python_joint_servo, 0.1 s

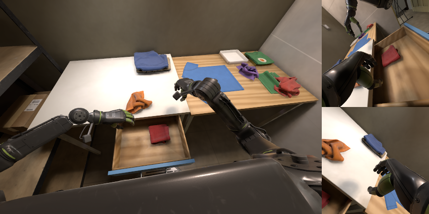R joints 26 35 -27 130 23 -87 34, 466 -168 936, 21 4 -98, 96 17 21, 53, tips 15 13 125, 21 81 125, 4 81 125, -12 82 122, -27 84 110. L joints 40 62 -64 112 103 -40 -54, 370 137 833, 5 -25 -97, -17 95 -26, 48, tips 15 -15 124, 21 -78 125, 4 -79 125, -13 -79 122, -28 -81 110. Torso joints 416. Base. Head -8 55. Camera 91 -15 1374, 57 -8 -82, -14 -99 0
right.servo_j([0.452, 0.607, -0.477, 2.263, 0.395, -1.516, 0.595])
right.gripper.move(0.053)
right.move_thumb(0.015, 0.013, 0.125)
right.move_index(0.021, 0.081, 0.125)
right.move_middle(0.004, 0.081, 0.125)
right.move_ring(-0.012, 0.082, 0.122)
right.move_little(-0.027, 0.084, 0.110)
left.servo_j([0.697, 1.083, -1.125, 1.963, 1.790, -0.703, -0.944])
left.gripper.move(0.048)
left.move_thumb(0.015, -0.015, 0.124)
left.move_index(0.021, -0.078, 0.125)
left.move_middle(0.004, -0.079, 0.125)
left.move_ring(-0.013, -0.079, 0.122)
left.move_little(-0.028, -0.081, 0.110)
torso.move(0.416)
base.move(0.000, 0.000, 0.000)
head.move(-0.140, 0.959)

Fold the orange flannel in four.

right.servo_j([0.451, 0.607, -0.476, 2.263, 0.395, -1.515, 0.595])
right.gripper.move(0.054)
left.servo_j([0.697, 1.083, -1.125, 1.963, 1.789, -0.703, -0.941])
left.move_index(0.021, -0.079, 0.125)
left.move_little(-0.028, -0.081, 0.109)
base.move(0.000, 0.001, 0.000)
